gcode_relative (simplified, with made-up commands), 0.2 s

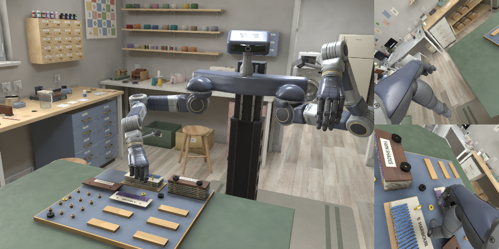R 476 -298 889, 0 0 -100, 74 67 0, 25, tips 16 16 108, 17 68 108, 6 43 75, -10 40 66, -21 39 60. L 443 322 1212, 0 0 -100, -100 0 0, 96, tips 15 12 123, 21 -106 124, 4 -106 125, -13 -107 122, -28 -104 102. Base. Camera 1509 271 1482, -90 -34 -29, -36 93 3

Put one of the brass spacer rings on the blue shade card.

T1 G91 G1 X11.8 Y5.2 Z-9.5 A0.0 B-0.4 C7.8 S15.8
T1 M100 (thumb) 0.6 7.1 -0.8
